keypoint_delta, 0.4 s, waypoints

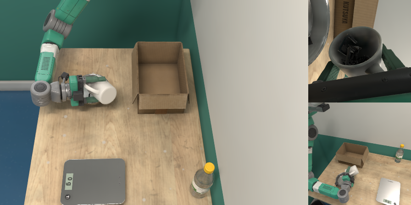R -135 1048 758, 96 12 23, 3 -93 36, 77. Camera 1163, 5 83 56, 100 -6 0

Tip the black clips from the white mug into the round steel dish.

R495506511508476487493514516
